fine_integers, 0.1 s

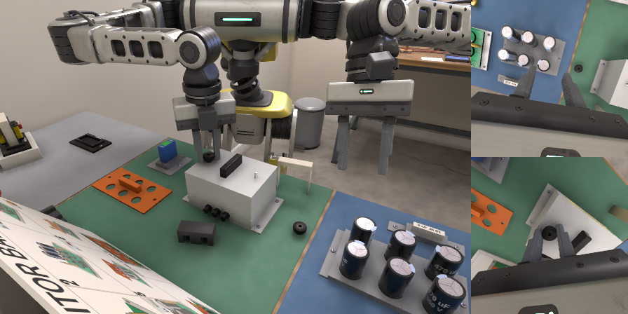R 400 0 101, 0 0 -100, -47 88 0, 24. L 474 275 162, 41 5 -91, -28 -94 -18, 45. Base. Camera 863 171 408, -82 -20 -54, -22 97 -2
40026,-43,10118,-7555,30482,45,2438,47411,27456,16247,-29206,4803,-6084,4510,0,0,0

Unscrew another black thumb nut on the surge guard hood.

40027,-45,10105,-14711,27761,-19,0,47412,27460,16245,-29207,4803,-6086,4510,-1,0,-2
